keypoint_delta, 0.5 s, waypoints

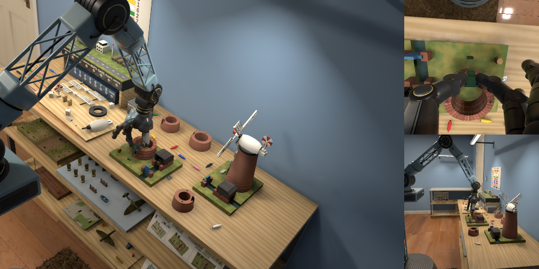R -109 1017 1255, -11 99 -4, -78 -6 63, 13, tips 0 -19 176, 30 94 176, 0 17 178, -30 95 177. Base. Camera 1106, 11 58 80, 98 -18 0

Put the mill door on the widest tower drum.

R500503500490499508510501492t500505498i500500500m500493497r500500500 B500500500
